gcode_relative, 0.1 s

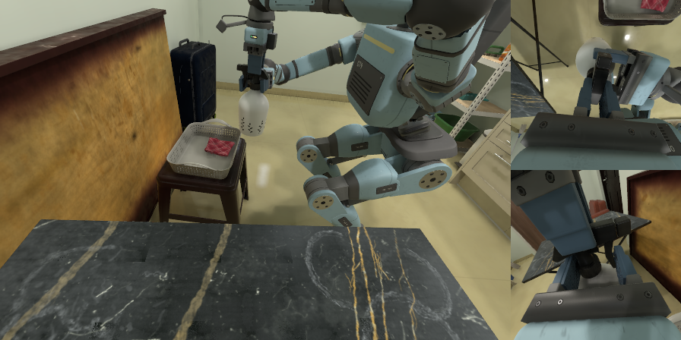R 568 237 919, 26 97 0, 96 -26 -13, 55. L 563 239 970, -1 0 -100, -26 -97 0, 16. Camera 573 950 1171, -5 -77 -63, -99 -2 10

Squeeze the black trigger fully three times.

T1 G91 G1 X0.0 Y0.0 Z0.0 A0.0 B0.0 C0.0 S42.9
T2 G91 G1 X0.0 Y0.0 Z0.0 A0.0 B0.0 C0.0 S0.0
